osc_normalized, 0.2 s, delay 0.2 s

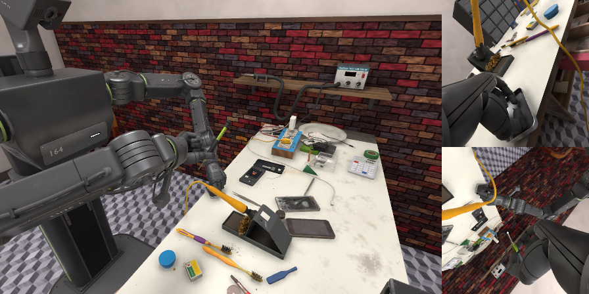R 545 63 301, 62 75 -23, -78 57 -25, 0, tips 15 32 89, 15 52 91, 6 38 53, -8 35 48, -17 33 45. L 440 249 3, 9 -7 -99, -79 60 -12, 3, tips 14 -28 90, 16 -49 91, 6 -37 58, -8 -35 51, -19 -34 46. Camera 762 -319 558, -40 78 -48, 89 46 0

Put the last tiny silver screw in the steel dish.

[0.000, -0.002, 0.000, 0.000, 0.000, 0.000, 0.99, 0.000, 0.000, 0.000, 0.000, 0.000, 0.000, 0.000, 0.000, 0.000, 0.000, 0.000, 0.000, 0.000, 0.000, 0.000, 0.000, 0.000, 0.000, 0.000, 0.000, 0.000, 0.79, 0.000, 0.000, 0.000, 0.000, 0.000, 0.000, 0.000, 0.000, 0.000, 0.000, 0.000, 0.010, 0.000, 0.000, 0.000]
